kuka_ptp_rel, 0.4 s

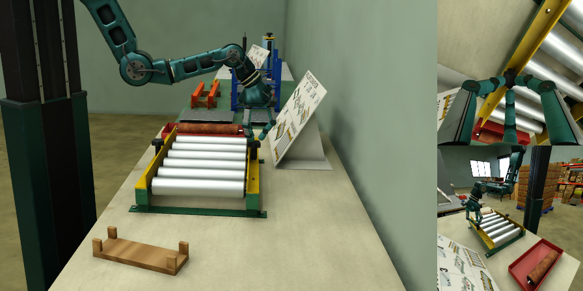R joints -40 18 87 -7 -65 -170, 450 292 157, 0 0 -100, -86 -50 0, 21, tips 0 -19 152, 16 9 152, -17 10 152. Torso joints 834. Base. Camera 1078 -813 551, -53 78 -32, 82 57 1

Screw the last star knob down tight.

PTP_REL {A1 -1.16, A2 0.62, A3 -3.38, A4 -5.52, A5 1.19, A6 8.56}
GRIP(21.5)
